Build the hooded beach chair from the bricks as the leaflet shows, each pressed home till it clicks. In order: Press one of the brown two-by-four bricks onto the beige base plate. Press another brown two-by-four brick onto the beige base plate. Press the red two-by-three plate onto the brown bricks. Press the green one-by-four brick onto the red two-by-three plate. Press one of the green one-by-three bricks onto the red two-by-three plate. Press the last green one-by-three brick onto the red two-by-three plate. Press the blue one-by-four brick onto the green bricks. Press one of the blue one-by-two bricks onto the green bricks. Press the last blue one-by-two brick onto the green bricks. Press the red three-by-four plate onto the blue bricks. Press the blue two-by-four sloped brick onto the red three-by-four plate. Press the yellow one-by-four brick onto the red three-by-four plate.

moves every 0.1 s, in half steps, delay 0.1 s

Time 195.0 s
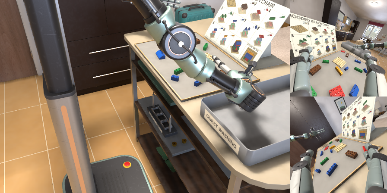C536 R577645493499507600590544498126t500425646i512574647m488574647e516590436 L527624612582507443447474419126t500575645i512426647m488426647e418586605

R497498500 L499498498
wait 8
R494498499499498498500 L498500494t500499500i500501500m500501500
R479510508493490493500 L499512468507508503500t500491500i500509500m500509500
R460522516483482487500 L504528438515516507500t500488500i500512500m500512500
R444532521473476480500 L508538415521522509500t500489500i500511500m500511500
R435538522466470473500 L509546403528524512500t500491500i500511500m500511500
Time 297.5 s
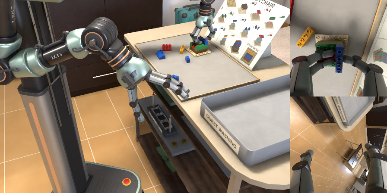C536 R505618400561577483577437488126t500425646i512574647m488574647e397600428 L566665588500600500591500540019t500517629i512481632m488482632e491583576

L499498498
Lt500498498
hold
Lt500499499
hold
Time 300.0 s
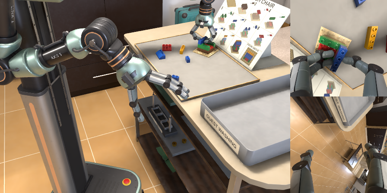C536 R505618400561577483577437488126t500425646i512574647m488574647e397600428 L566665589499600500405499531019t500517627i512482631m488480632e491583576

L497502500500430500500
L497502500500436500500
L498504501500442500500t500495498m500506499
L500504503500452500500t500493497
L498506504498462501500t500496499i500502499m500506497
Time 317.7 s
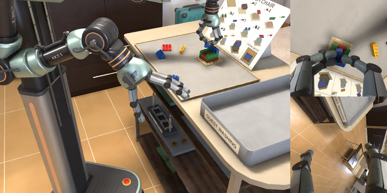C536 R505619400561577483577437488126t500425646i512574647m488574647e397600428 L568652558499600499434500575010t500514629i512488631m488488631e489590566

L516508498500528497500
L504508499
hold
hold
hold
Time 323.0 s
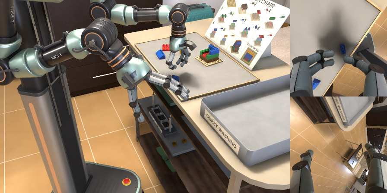C536 R505618400561577483577437488126t500425646i512574647m488574647e397600428 L527662522500600500434500425019t500519629i512483630m488483631e452604544

L489512491500470500500
L493510497500488500500
hold
hold
hold
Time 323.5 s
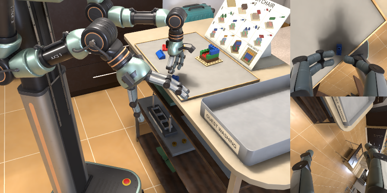C536 R505618400561577483577437488126t500425646i512574647m488574647e397600428 L525665520500600500450500414019t500519629i512483630m488483631e449604541

hold
hold
hold
hold
hold
L498500501
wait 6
L500510500
L502522499500498500500
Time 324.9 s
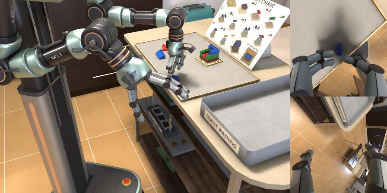C536 R505618400561577483577437488126t500425646i512574647m488574647e397600428 L525665520500600500449500414019t500519629i512483630m488483631e449604541

L502526499
L500524500
L497518500
L497514500
hold
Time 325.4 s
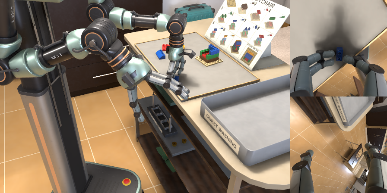C536 R505618400561577483577437488126t500425646i512574647m488574647e397600428 L526672520500600500450500413019t500519629i512483630m488483631e450604541

hold
hold
L498500501t500494500i500505500m500505500
hold
Lm500505500
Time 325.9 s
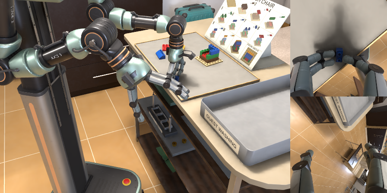C536 R505618400561577483577437488126t500425646i512574647m488574647e397600428 L526673520500600500450500413015t500517629i512484630m488485631e450604541

Lt500496500i500505500m500505500
Lt500502500i500505500m500501500
Lt500500499i500501499
Lt500497497i500502498m500502498
Lt500494496i500502497m500504497
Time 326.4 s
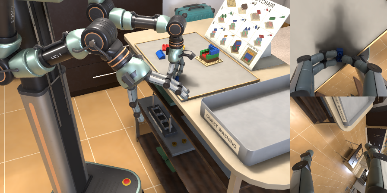C536 R505618400561577483577437488126t500425646i512574647m488574647e397600428 L526673520500600500450500413010t500515630i512489631m488488631e450604541

L498492501i500503498
L498482501t500493497i500505498m500505498
L504468505500498500500
L509456513500494500500
L525454531500486500500m500506497
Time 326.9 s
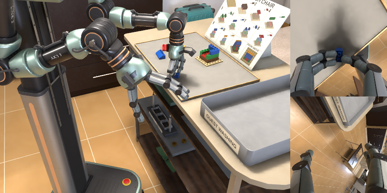C536 R505618400561577483577437488126t500425646i512574647m488574647e397600428 L527668521500600500451500413010t500515630i512488631m488488631e450604541

L545460556500476500500
L561466574500468500500
L570466583500460500500
L571466585500454500500
L571468585500452500500
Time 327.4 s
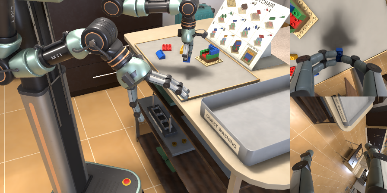C536 R505618400561577483577437488126t500425646i512574647m488574647e397600428 L541658538500600500478500402010t500515630i512488631m488488631e463601557

L570472583500450500500
L564480579500450500500
L559486571502452499500
L549490561502456499500
L543494553500460497500
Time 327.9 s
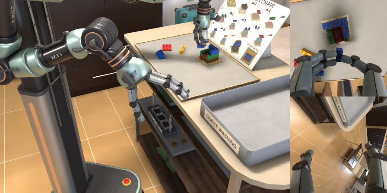C536 R505618400561577483577437488126t500425646i512574647m488574647e397600428 L560653560499600500524500403010t500515630i512488631m488488631e480592571

L532498541500466497500
L521502526500476500500
L511508515500488500500
L504508505
L497504500
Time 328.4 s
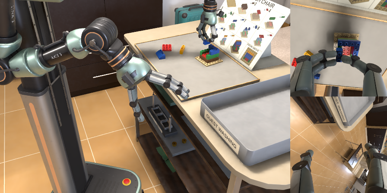C536 R505618400561577483577437488126t500425646i512574647m488574647e397600428 L567654568500600499546500411010t500515630i512488631m488488631e488587572

hold
hold
hold
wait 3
L498496497
hold
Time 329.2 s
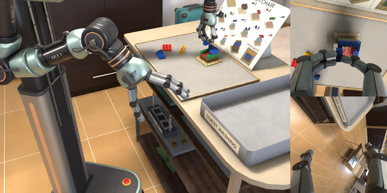C536 R505618400561577483577437488126t500425646i512574647m488574647e397600428 L567655568500600500546500411010t500515630i512488631m488488631e488588572

hold
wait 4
L498502497
L499506496
L499510496
L499512498
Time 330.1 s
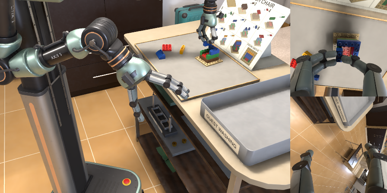C536 R505618400561577483577437488126t500425646i512574647m488574647e397600428 L567656568500600500546500411010t500515630i512488631m488488631e488588571

L500516500
L500518500
L500512500
L500506500
L497504500
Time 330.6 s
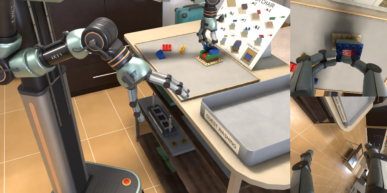C536 R505618400561577483577437488126t500425646i512574647m488574647e397600428 L567660568500600500546500411010t500515630i512488631m488488631e489588569

L496504498
L497508500
L497512500
L497514500
L497516500
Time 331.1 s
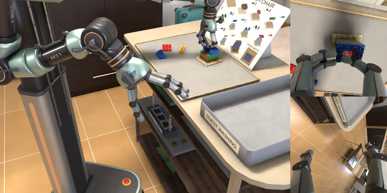C536 R505618400561577483577437488126t500425646i512574647m488574647e397600428 L567662568500600500546500411010t500515630i512488630m488488630e489588568

L497516500
hold
L496508498
L496500498
hold
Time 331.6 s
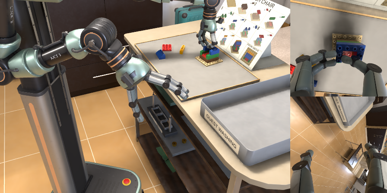C536 R505618400561577483577437488126t500425646i512574647m488574647e397600428 L567662568500600500545500411010t500515629i512488630m488488630e489588568

L496500498
hold
hold
L496498498t500495497i500504499m500504499
L496496498t500498499i500501500m500501500
L497490500t500501500i500499500m500499500
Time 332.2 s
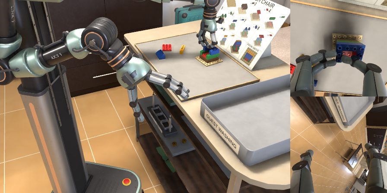C536 R505618400561577483577437488126t500425646i512574647m488574647e397600428 L567662568500600500545500411010t500514630i512488631m488488630e489588568

L497484500t500502500i500498500m500498500
L496474501t500504500i500496500m500496500
L491468504502506499500t500509500i500490500m500490500
L476472515500522500500t500516501i500483500m500483500
L459484525500536500500t500516502i500483502m500483502
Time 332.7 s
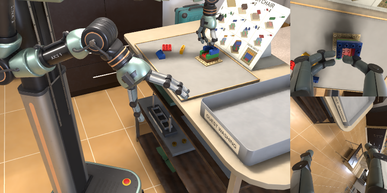C536 R505618400561577483577437488126t500425646i512574647m488574647e397600428 L566657568500600500544500410017t500518630i512484631m488484631e487588571

L444492535500550500500
L435496539500560500500
L428502544500570500500
L428506544498576501500
L428510544498580501500i500499500m500499500
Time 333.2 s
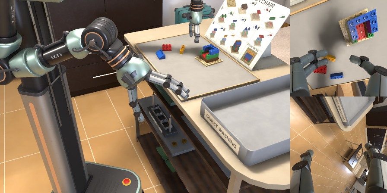C536 R505618400561577483577437488126t500425646i512574647m488574647e397600428 L552656578500600501496501400050t500534631i512467633m488467633e473584587

L430514543500582500500
L433514541500584500500
L441512538500584500500
L447512533500582500500
L452510529500578500500
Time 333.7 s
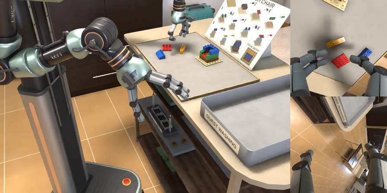C536 R505618400561577483577437489126t500425646i512574647m488574647e397600428 L534659590500600500426500432051t500534632i512467633m488467633e461571603

L459508525500572500500
L464508521501566502500
L473510514501556502500
L480512510500546500500
L488512504500528500500
